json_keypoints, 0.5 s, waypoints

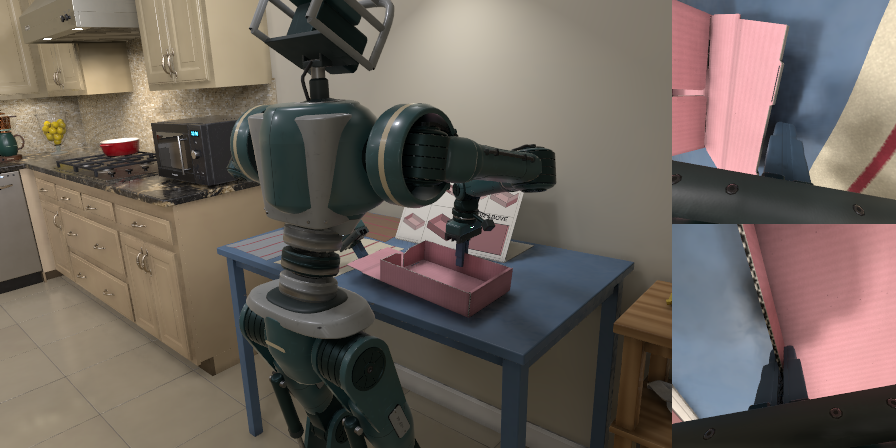R 490 -22 857, 0 9 -100, -100 0 0, 2. L 392 244 824, 0 -65 -76, 0 76 -65, 0. Base. Camera -672 -778 1374, 65 70 -28, 72 -69 -7
{"right": {"points": [490.4, -32.8, 976.7, 501.4, -22.0, 857.2, 479.1, -22.2, 857.2]}, "left": {"points": [392.9, 321.6, 915.8, 392.4, 251.5, 817.9, 392.4, 236.3, 830.8]}, "base": [0.0, 0.0, 0.000]}

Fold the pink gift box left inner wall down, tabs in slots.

{"right": {"points": [490.6, -33.8, 976.6, 500.5, -22.0, 857.2, 480.0, -22.2, 857.2]}, "left": {"points": [391.6, 311.6, 915.8, 391.1, 241.6, 817.9, 391.2, 226.3, 830.8]}, "base": [-0.1, 0.3, 0.001]}
